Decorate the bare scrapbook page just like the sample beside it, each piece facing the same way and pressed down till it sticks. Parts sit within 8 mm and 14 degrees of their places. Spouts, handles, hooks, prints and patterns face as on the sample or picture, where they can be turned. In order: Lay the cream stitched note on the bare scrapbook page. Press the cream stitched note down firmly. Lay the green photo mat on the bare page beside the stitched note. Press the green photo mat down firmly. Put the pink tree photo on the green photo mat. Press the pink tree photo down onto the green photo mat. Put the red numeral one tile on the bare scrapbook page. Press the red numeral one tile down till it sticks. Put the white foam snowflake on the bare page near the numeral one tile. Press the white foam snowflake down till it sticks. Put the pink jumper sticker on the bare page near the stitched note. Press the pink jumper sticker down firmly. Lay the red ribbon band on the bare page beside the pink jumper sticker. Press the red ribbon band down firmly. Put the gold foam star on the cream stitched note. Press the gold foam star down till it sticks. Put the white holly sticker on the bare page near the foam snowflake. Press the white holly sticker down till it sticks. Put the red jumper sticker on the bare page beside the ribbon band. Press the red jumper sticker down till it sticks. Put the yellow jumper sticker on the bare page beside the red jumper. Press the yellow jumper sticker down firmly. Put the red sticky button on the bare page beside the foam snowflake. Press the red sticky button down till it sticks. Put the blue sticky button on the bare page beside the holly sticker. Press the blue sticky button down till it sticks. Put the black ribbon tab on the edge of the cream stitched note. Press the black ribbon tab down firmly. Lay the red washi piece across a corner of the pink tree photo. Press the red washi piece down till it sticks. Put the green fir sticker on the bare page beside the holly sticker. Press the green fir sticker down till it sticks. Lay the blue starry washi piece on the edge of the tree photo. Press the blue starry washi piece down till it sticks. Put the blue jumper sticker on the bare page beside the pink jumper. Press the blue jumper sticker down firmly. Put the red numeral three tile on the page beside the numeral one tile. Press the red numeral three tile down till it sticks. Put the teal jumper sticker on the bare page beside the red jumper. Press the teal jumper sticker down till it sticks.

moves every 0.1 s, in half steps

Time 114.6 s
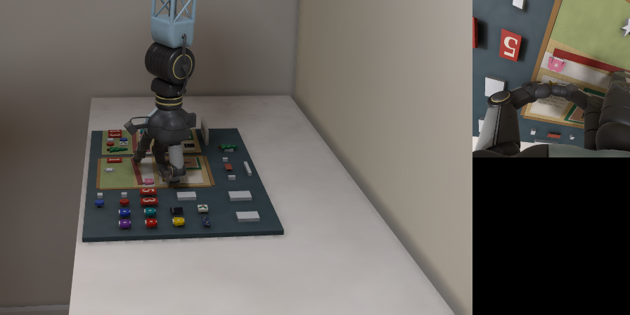C520 R466669668497600506456493589000t500489655i530617664m500508658r470622660e466485656

R503478492502502500500t500493503i500507494m500507502r500502498
R510468481502504500500t500489501i500507494m500512500r500503497
R524472455500510500500t500488501i500505496m500513500
R537482432500516500500r500504496
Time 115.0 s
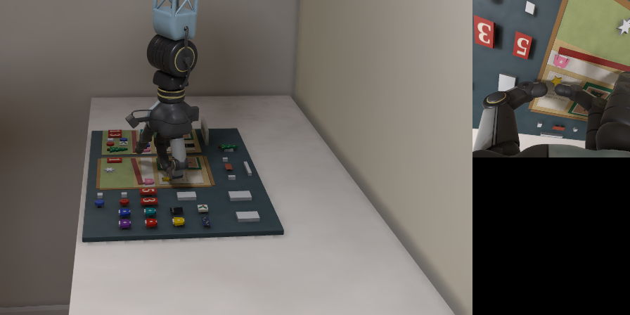C520 R468663663498600507459493591016t500479658i530623659m500518660r470622660e467479650

R544492417500518502500t500495500m500505500
R547496409498518502500r500504496
R547500409498520500500
R547500413500520498500
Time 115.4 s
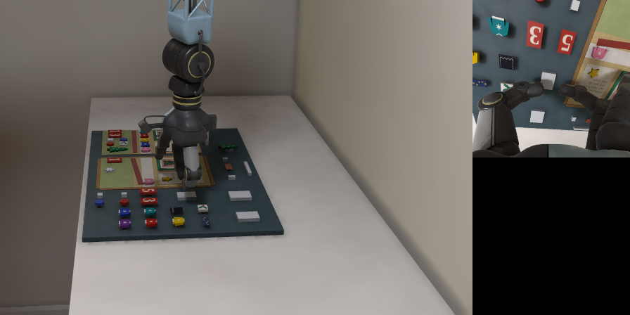C520 R478662644498600506473493596025t500475658i530625657m500523660r470622660e473478631

R545502415500518500500
R540504420498516500500
R529510443498512500500
R518512468500508500500
